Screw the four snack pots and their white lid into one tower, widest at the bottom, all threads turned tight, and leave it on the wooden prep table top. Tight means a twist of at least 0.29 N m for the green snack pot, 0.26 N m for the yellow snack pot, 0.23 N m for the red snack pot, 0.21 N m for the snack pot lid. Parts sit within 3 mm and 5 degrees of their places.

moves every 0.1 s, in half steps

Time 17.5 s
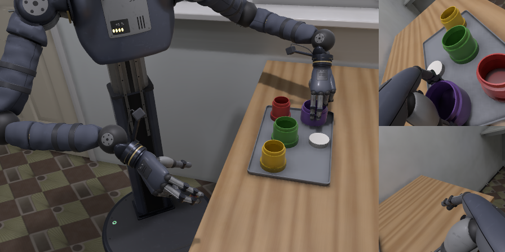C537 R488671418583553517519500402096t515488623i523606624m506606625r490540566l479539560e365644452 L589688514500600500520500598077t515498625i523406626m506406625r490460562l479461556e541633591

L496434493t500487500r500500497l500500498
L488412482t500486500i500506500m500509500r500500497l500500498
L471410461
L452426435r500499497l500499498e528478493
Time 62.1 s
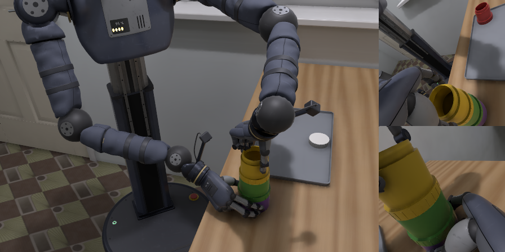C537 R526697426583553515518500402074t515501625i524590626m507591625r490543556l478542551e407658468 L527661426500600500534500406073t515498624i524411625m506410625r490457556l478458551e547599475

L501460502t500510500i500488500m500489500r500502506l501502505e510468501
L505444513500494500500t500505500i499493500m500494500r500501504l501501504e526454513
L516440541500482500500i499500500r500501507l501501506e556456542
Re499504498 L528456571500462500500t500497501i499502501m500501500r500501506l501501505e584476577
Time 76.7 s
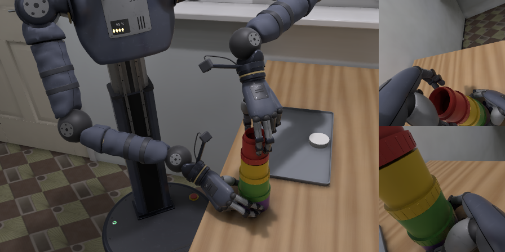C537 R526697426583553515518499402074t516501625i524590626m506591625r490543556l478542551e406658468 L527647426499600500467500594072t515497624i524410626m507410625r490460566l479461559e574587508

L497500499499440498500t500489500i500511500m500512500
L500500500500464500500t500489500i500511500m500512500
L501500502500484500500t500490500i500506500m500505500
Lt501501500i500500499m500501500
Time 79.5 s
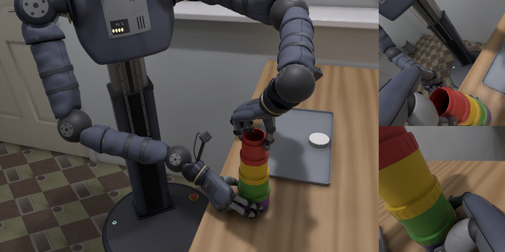C537 R526697426583553515518500402074t516501625i524590626m506591625r490543556l478542551e407658468 L527648426500600499568500427052t516488624i524422625m506420625r490458556l478458551e554594480

L500504500502550499500
L499504498501542497500t496469493
L499504498499532498500
L497506499500524500500t494469493
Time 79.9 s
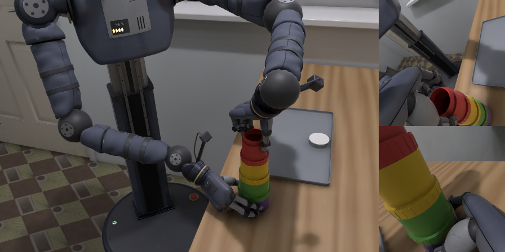C537 R526697426584553514517499402074t516501625i524590626m506591625r490543556l478542551e407659468 L527648426500600500538500408052t519488624i524421625m506421625r490457556l478458551e550594476

Rt498530498 L500506500500518500500
L499504498500514500500t493469493m501515496
L497504499500514500500
L497504499500514500500t492469492
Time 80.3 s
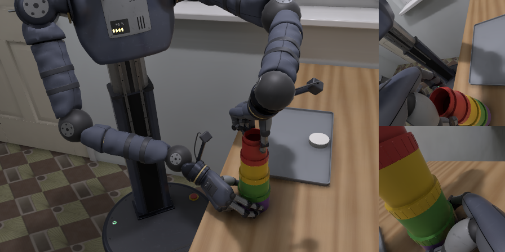C537 R526697426584553514517499401074t516501625i523590626m506591625r490543556l478542551e407659468 L527648426500600500529500404052t519488624i524421625m506421625r490457556l478458551e549594475

L499506498500512500500
Lt491469492
hold
hold
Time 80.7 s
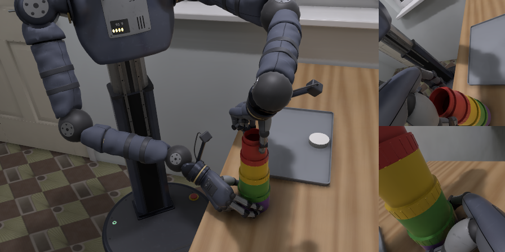C537 R526697426584553514517499401074t516501625i523590626m506591625r490543556l478542551e407659468 L527648426500600500526501403052t518488624i524421625m506421625r490457556l478458551e548593475

L500500500500500500500t495478497i500511499m501511498
L500502500500502500500t498494500i500503500m500503500
Rt497530498i500485500 L497504499497506499500t500501500i500499500m500499500
Lt500502500i500498500m500498500e501494502
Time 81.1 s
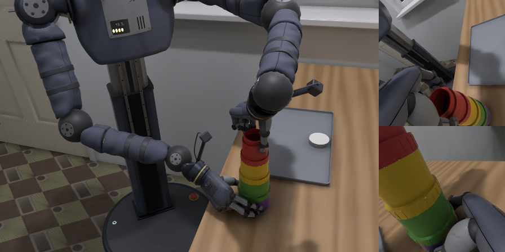C537 R526697426584553514517499401074t516501625i523590626m506591625r490543556l478542551e407659468 L527648426500600501526501404053t519489624i524421626m506420626r490457556l478458551e548593475

Lt499503500i500497500m500497500
Lt499504500i500496500m500496500
Lt498511500i499487500m500487500r500500503l500500503
L500500500t498510500i499486500r500500504l500501504
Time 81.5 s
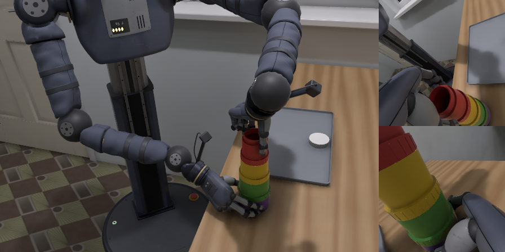C537 R526697426583553515518500402074t514501625i524590626m506591625r490543556l478542551e407658468 L527648426500600500524500403066t518495625i524413626m506413626r490457557l478458552e548592475

Lt498507500i500492500r500501504
Lm500498500r500504505l501503504
Lt499500500r500503504l501502504
L500498500r500502503
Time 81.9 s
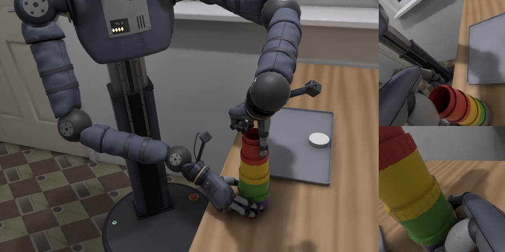C537 R526697426583553515518500402074t514501625i524590626m507591625r490543556l478542551e407658468 L527648426500600500524500403081t516502625i524405626m506405626r490460563l479461557e548592475

L500496500r500500502e500486496
L500494500l500500501e500480496
Rt500530498 L500488500r500499501l500500501e500478496
Re501498502 L500468500r500499501e500464500
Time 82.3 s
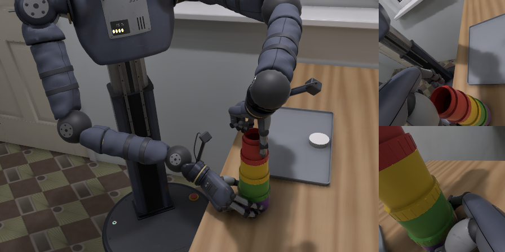C537 R526697426583553515518500402074t514501625i524590626m507591625r490543556l478542551e406659467 L527647426500600500524500403081t516501625i524405626m506406626r490460565l479461559e549588474

L505452504500498500500e506448506
L524450523500486500500e530452525
L544470546500468500500t500502500i500499500m500498500e558474550
L562510562501442502500e580502581
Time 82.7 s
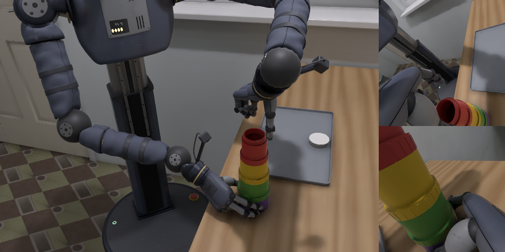C537 R526697426583553515518500402074t515501625i524590626m507591625r490543556l478542551e407658467 L530638429501600499531499405081t515501625i524405626m506406626r490460566l479461559e555579480

L572550568501424502500e584522597
L573566569501416502500e580530611
Rt501530498i498485500m499485499 L570566569501414502500e570530617
L568564569500414500500e559528623
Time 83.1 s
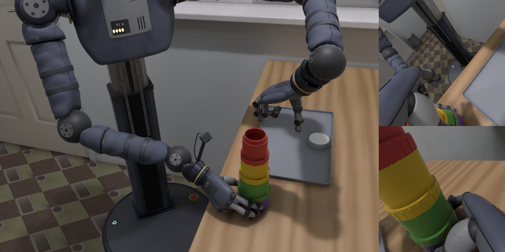C537 R526697426583553515518500402074t515501625i524590626m506591625r490543556l478542551e406658467 L547650445500600500582500443084t515503624i524404626m506404626r490460566l479461559e572585503

L568564569500414500500e547522625
L570564569498414501500e535518625
L570566569498416501500
L568566569500416500500
